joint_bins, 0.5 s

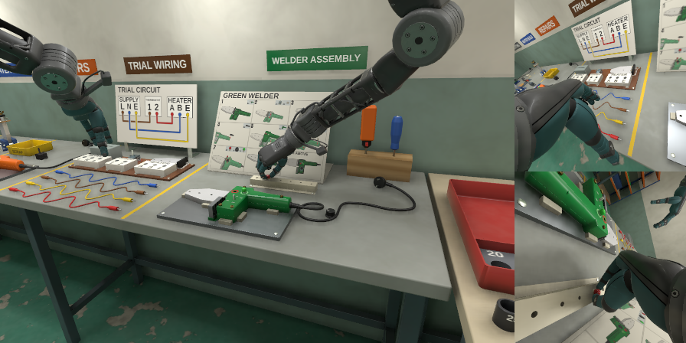R joints -11 28 -34 83 -104 34 51, 319 -126 36, 51 13 -85, -27 96 -1, 2, tips 16 34 123, 16 59 124, 7 43 71, -10 40 63. L joints -55 62 -15 130 -29 -44 100, 223 300 195, 5 -14 -99, -97 -25 -1, 96, tips 15 12 123, 21 -106 124, 4 -106 125, -13 -107 122. Torso joints 637. Base. Camera -571 6 399, 93 -10 -36, -13 -99 -4

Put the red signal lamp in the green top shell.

126 134 128 141 121 130 140 3 128 125 129 128 130 129 128 129 125 128 129 125 128 128 128 128 128 128 128 255 128 128 128 128 128 128 128 128 128 128 128 128 128 128 128 128
